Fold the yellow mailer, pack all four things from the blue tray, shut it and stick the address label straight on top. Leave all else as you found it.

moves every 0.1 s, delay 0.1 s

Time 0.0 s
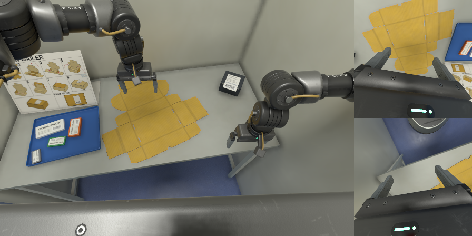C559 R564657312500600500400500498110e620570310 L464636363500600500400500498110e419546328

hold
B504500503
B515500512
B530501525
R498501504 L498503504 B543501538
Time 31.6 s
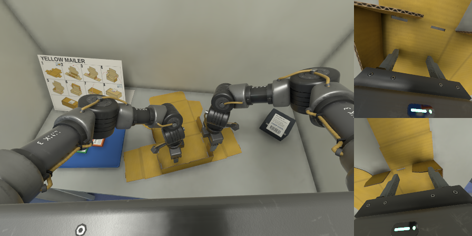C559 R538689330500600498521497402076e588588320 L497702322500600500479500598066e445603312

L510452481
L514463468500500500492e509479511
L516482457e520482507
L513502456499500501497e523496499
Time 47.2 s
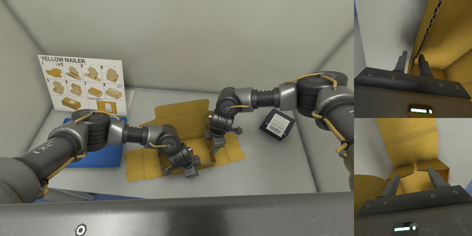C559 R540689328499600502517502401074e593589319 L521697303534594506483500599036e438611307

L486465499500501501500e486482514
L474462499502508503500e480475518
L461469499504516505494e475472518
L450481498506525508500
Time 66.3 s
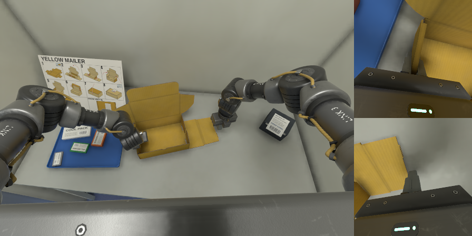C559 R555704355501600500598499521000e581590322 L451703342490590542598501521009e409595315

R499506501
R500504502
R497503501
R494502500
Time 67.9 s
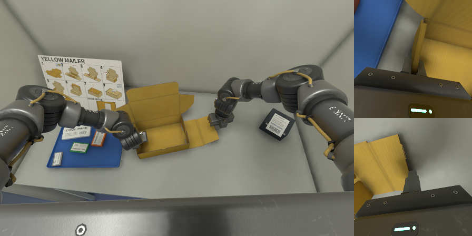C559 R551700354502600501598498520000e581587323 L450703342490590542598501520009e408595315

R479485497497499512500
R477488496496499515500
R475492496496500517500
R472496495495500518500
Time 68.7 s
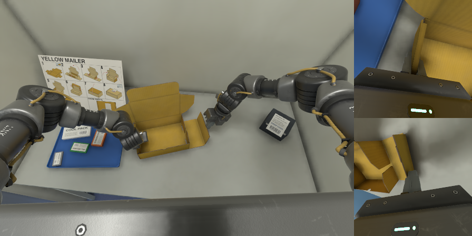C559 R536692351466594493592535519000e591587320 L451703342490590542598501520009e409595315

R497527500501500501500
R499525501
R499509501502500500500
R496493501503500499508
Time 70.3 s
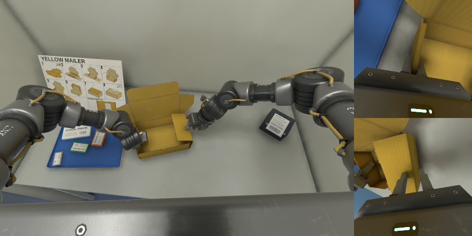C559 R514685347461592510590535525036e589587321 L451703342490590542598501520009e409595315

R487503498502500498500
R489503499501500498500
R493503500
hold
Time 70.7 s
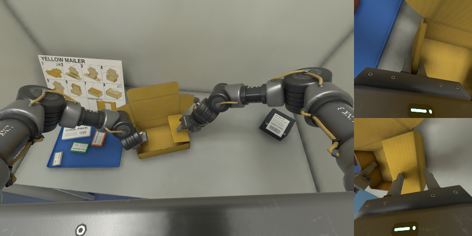C559 R508686345464592513591532527052e583589322 L451703342490590542598501520009e409595315

hold
hold
hold
hold
R500503501
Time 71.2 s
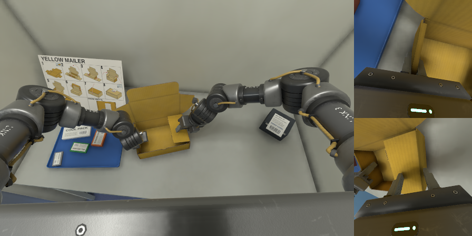C559 R507686345464592513591532527052e583589322 L451703342490590542598501520009e409595315

hold
hold
hold
R499508503502502493503
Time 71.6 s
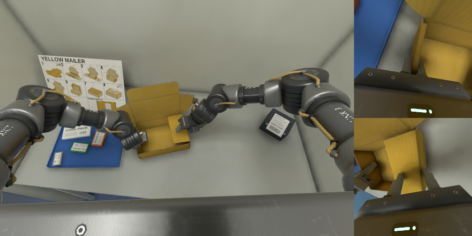C559 R507686345464592513591532526052e583589322 L451703342490590542598501520009e409595315

R498514506505503487500
R496516508507504484500
R498516510508504484493
R500517509508505484500
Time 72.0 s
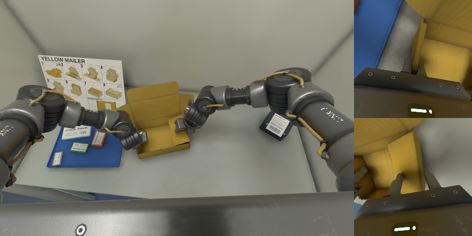C559 R507691347480596520596515524055e574590323 L451703342490590542598501520009e409595315

R503517510509505484491
R504516509508504486500
R504516509508504488493
R504515510507504491494
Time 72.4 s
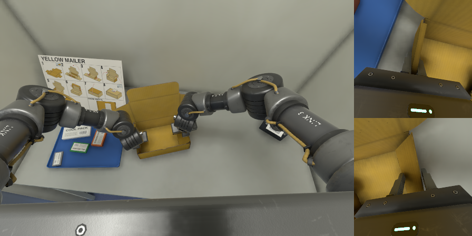C559 R508697350501595531598493519038e559594322 L451703342490590542598501520009e409595315

R503513510507503493494
R504511510506502497500
R503508509505501499487
R502507509504500501500
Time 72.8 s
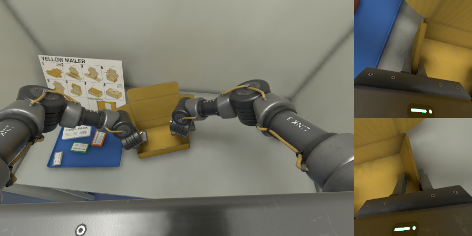C559 R509700353509591539598484514029e551597320 L451703343490590542598501521009e409596316

R501507508503500501490
R502507508502500502500
R501507507502500502500
hold
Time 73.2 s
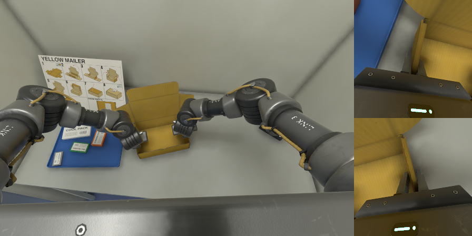C559 R510701354503591541598489516020e555597320 L450703343490590542598501521009e409596315

hold
R501505506501501498500
R501505505
hold
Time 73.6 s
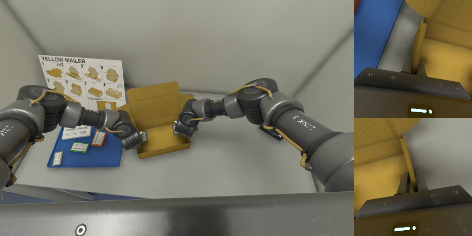C559 R510701354502591542598490517019e557597320 L451703343490590542598501521009e409596315

hold
hold
R500504504500501499491
R500505504500500501500
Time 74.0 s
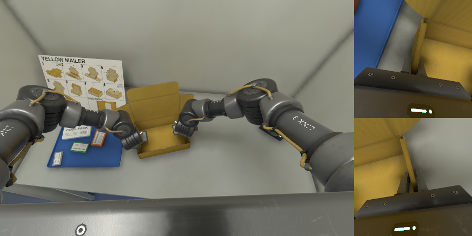C559 R510701354502591542598490516018e557597320 L451703343490590542598501521009e409596315

R498507504499498504500
R497509503499498505500
R497511503499499504500e502504498
R497514503e495506496
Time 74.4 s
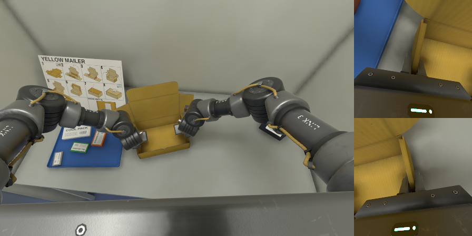C559 R509702355494591541598498520011e560596321 L450703343490590542598501521009e409596315

R498515502e490508495
R498517502
R498519503
R498518503502500499503
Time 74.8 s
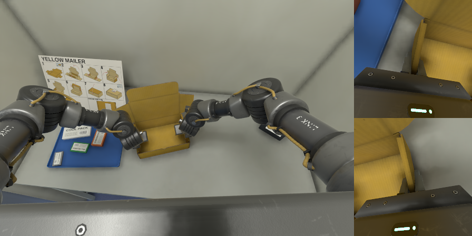C559 R509704355493592539598499520010e560597321 L450703343490590542598501521009e409596316

R499501503500500500500 L499502503499500500500
hold
R499501505502500500497 L499502503500500500495
hold
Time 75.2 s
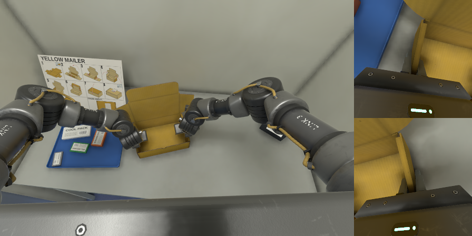C559 R510704353494593536598499520013e561596319 L450702342490591541598501521009e409595314

hold
R501506501504500501500 L502506497499501501500
R501512501505500501500 L503510497498501501500
R501514501505500501500 L504511496498501501500
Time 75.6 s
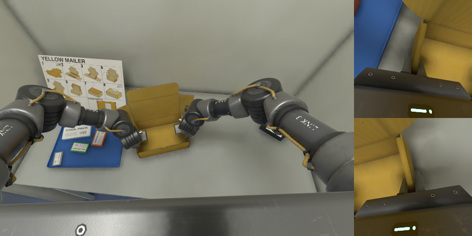C559 R509704355493592539598499520011e560597320 L450703343490591541598501521009e409595315

hold
hold
hold
hold
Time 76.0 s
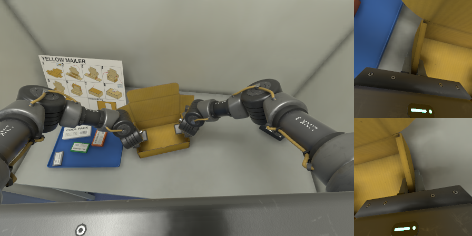C559 R509704355493592538598499520011e560598320 L451703343490591541598501521009e410596315

R500510503505499501509 L503510498498500501515
R500506504505499501520 L503507500498499500527
R500502506 L503504500
R500498507505499501513 L503496501500499499500
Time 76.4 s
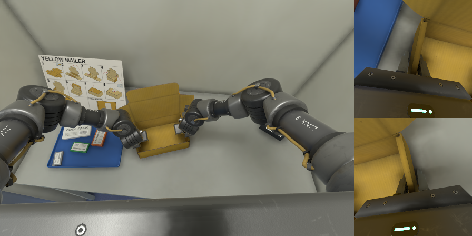C559 R509704355493592538598499520029e560597320 L451703343491592539598501521029e410596315

R500492504504499502500 L503485497499499500500
R501485498501499502505 L503475491497500500504
R502470489498499501500 L504466486496500499500
R504457483496499500500 L504461483495500499500e493477508
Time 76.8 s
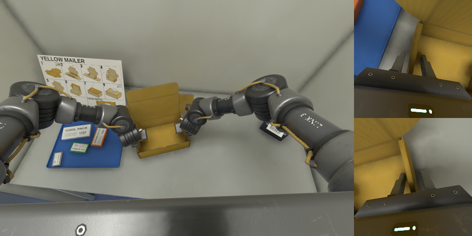C559 R510700354492592539598500521040e563595320 L452696339492593537598501521040e407593314

R503455481494500499500 L504464485495500499500
R504461484494500499500 L504471489495500499500
R503477491496500499500 L502485493
R501491497
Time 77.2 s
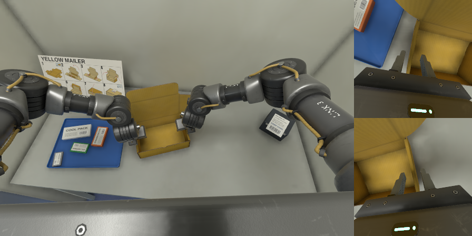C559 R511683348492594533598500522040e569585325 L453683334493595531598500521040e404585318

hold
hold
hold
hold
R500500499
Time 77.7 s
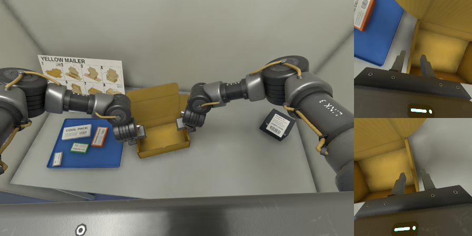C559 R511683347493594532598500522040e570584325 L453683334493595530598500522040e405584318

R500499498 L500501499
Re499497501 L500502498
R501500499
hold
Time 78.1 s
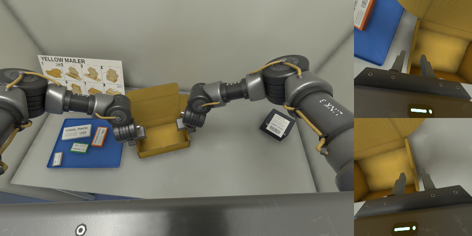C559 R511682347493594532598500522040e569583325 L453683333493595530598500522040e405584318

hold
hold
B499500496
B495500484
B489500466
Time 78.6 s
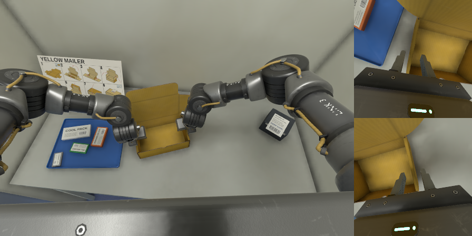C559 R511682346493594532598500522040e569583326 L453684333493595530598500522040e404584317

R502498499 L502498499 B483501453
R503498498 B482501450
L503497498 B484500459
B490500474
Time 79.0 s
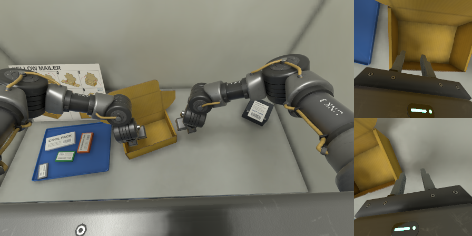C559 R511682347492594532598500522040e567583328 L453683334493595530598500521040e402584318

hold
R495502502 L495504502
hold
hold
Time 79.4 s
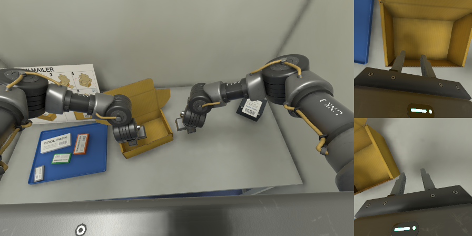C559 R511682346493594532598500522040e570583325 L453684333493595530598500522040e406584318

hold
hold
hold
hold
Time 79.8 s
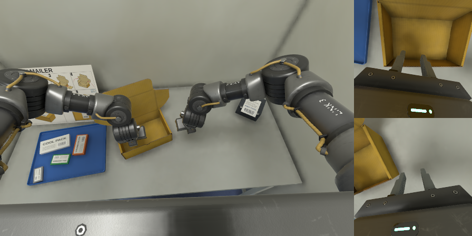C559 R511682347492594532598500522040e568583326 L453683334493595530598500522040e404584318

hold
hold
R501497502499505501497 L482497496498507502500
R500495504497510503500 L463496492496514504500
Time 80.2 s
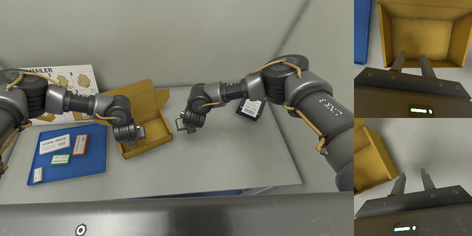C559 R511682346493595532598500522040e569583325 L453683333493595530598500521040e405584318

R498495507495515504500 L446496490495520504500
R497495508494518504495 L441498488494522504500
R498495509494520504500 L439498489493522504500
R499495509494521504500 L440498488493523504500e453478473
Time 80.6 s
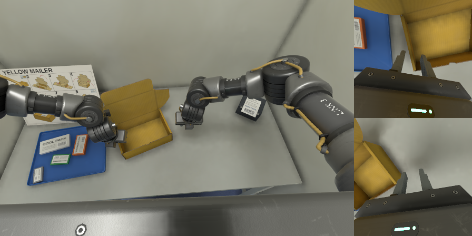C559 R511680349494596527600507500032e570583325 L432682330494597525599507493040e387578312

R501495509494521504500 L441496488494523504500e452482466
R500495509494521504496 L441496489494524504500e455487462
R499495509494521503500 L439497491494524503500e461486463
R498495509494521502500 L438498495494524503513e469485468
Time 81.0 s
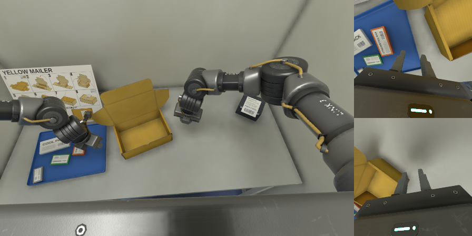C559 R510678353495598520595511470028e567584325 L407681326496598517591511461040e367571299

R498495510494521502500 L439499501494524502500e475491470
R499495509494521502496 L441500508494524502525
R500495510494521502500 L442500512495524502500
R500495510495521501500 L443499515495524501512
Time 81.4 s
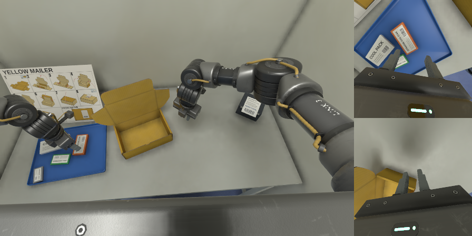C559 R510676357497599513581510442024e564584325 L383681327498599510573509432065e357567287

R500495510495522501500 L442499516495524501500
R499495509495522500496 L442500516495523500512
R498494509495521500500 L443505516495523500500
R499495509495520500500 L448511514495522500500e518520518
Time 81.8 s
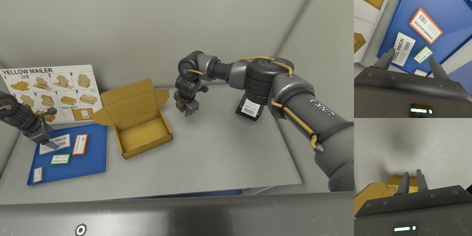C559 R510674361499600506559505420020e558583325 L359681334500600504547503412089e356565288

R500496509496517500500 L467523510497514501500e521531516
R500497506496514499500 L486532503499506501500
R499498503498508499500 L498525500
hold
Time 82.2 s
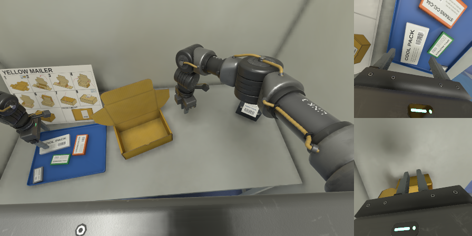C559 R509673364500600500540500408020e551582325 L347690337500600500532500405089e364576294

L500501500
hold
R501500500
hold
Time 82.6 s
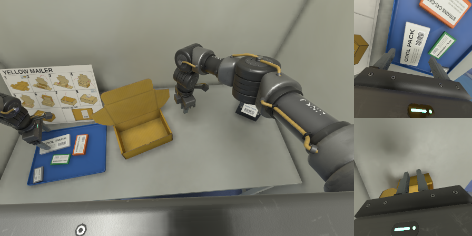C559 R509673364500600500539500408020e549582325 L347691337500600500532500405089e366578295

hold
hold
hold
hold
hold
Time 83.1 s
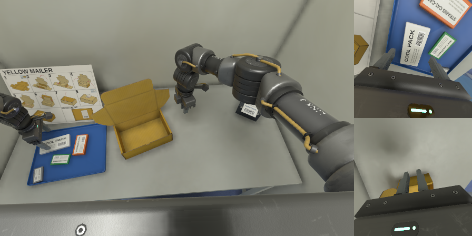C559 R509673364500600500539500408020e549582325 L347692337500600500532500405089e366578294

R501500500
hold
R501500500
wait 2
L501510500500500500497
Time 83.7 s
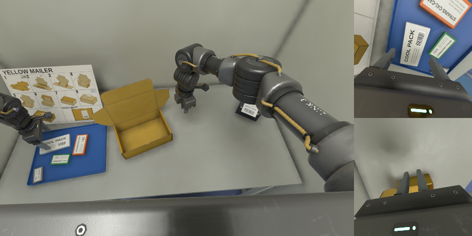C559 R510673364500600500539500408020e549582325 L347691337500600500532500405089e366578294

L501521501
L502528501
L501526501
L500522500
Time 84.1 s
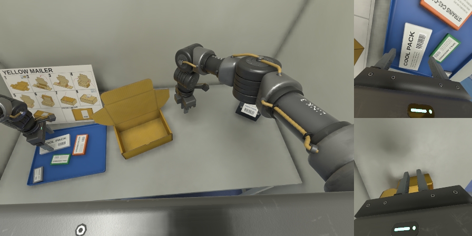C559 R510673364500600500539500408020e549582325 L347697337500600500532500405086e371585296

L500518500
L500510499
hold
L499500500
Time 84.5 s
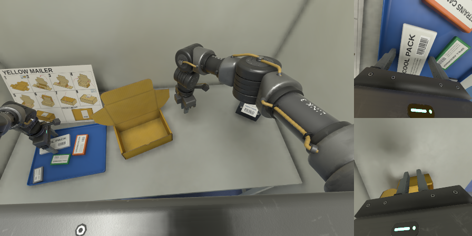C559 R510673364500600500539500408020e549582325 L348706337500600500532500405086e378594297

L500500500500500500497
hold
R500500500
L500500500500500500497
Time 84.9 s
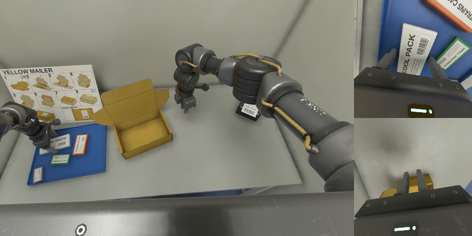C559 R510673364500600500539500408020e549582325 L348706337500600500532500405083e378595297

hold
L501500500500500500497
hold
L500499500500500500497
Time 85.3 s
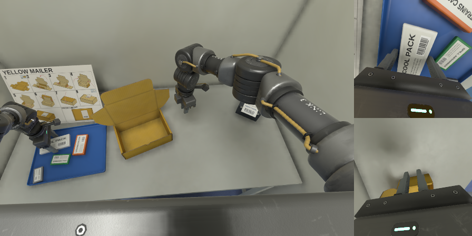C559 R510673364500600500539500408020e549582325 L348706337500600500532500405077e378595297

hold
L500499500500500500497
hold
L500500500500500500497
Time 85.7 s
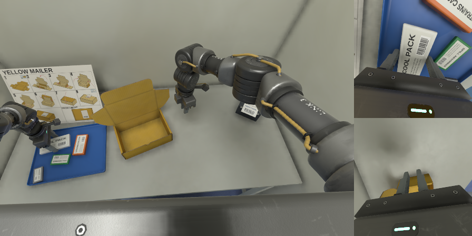C559 R510673364500600500539500408020e549582325 L348706338500600500532500405071e378595297

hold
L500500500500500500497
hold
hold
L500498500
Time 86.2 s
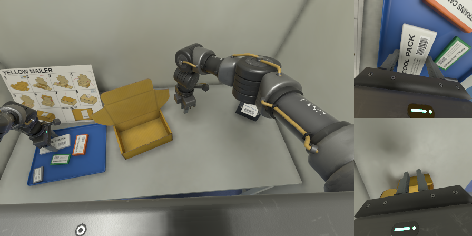C559 R509673364500600500539500408020e549582325 L348706338500600500532500405069e378595297

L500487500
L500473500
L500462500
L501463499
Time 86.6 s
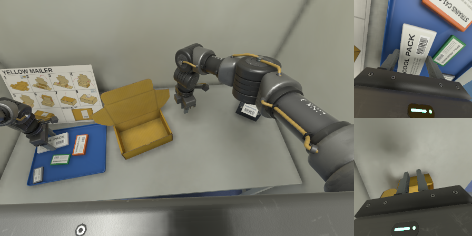C559 R510673364500600500539500408020e549582325 L348699337500600500532500405070e373588296

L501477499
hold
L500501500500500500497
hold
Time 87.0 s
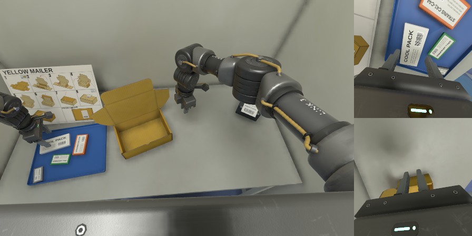C559 R509673364500600500539500408020e549582325 L348691338500600500532500405066e366578295

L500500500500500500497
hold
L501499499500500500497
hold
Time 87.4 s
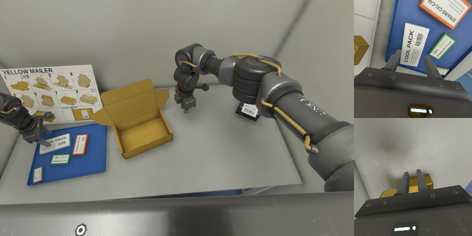C559 R510673364500600500539500408020e549582325 L348691338500600500532500405057e366578295

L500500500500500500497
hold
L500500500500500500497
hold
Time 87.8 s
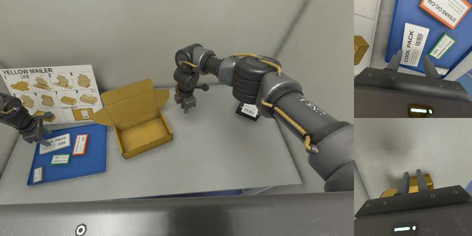C559 R510673364500600500539500408020e549582325 L348691337500600500532500405051e366578294

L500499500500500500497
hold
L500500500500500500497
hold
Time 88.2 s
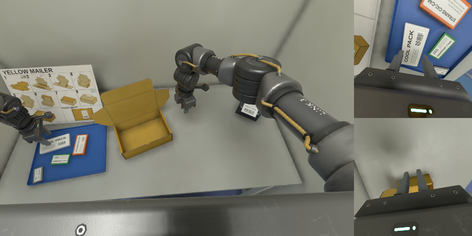C559 R510673364500600500539500408020e549582325 L347691338500600500532500405045e366578295

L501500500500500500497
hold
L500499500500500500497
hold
